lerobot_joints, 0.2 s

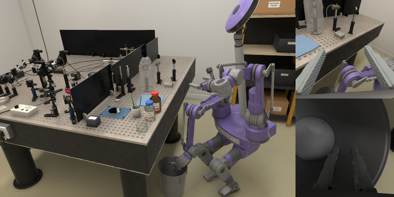R joints -19 73 157 142 -91 50, 397 -138 248, -1 -59 -81, -46 -72 53, 25. L joints 22 -2 65 74 114 84, 362 84 1078, -12 -97 -23, -97 6 26, 80. Torso joints 44. Camera 1097 1045 1576, -35 -82 -45, -90 42 -6
{"right_j1.pos": -18.8, "right_j2.pos": 72.7, "right_j3.pos": 156.9, "right_j4.pos": 142.1, "right_j5.pos": -90.9, "right_j6.pos": 50.4, "right_grip.pos": 31, "left_j1.pos": 21.6, "left_j2.pos": -2.1, "left_j3.pos": 64.6, "left_j4.pos": 74.1, "left_j5.pos": 114.3, "left_j6.pos": 84.3, "left_grip.pos": 100, "t1.pos": 43.7}

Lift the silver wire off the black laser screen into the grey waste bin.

{"right_j1.pos": -18.9, "right_j2.pos": 72.2, "right_j3.pos": 156.9, "right_j4.pos": 142.1, "right_j5.pos": -91.0, "right_j6.pos": 50.4, "right_grip.pos": 50, "left_j1.pos": 21.6, "left_j2.pos": -2.1, "left_j3.pos": 64.6, "left_j4.pos": 74.1, "left_j5.pos": 114.3, "left_j6.pos": 84.3, "left_grip.pos": 100, "t1.pos": 43.7}
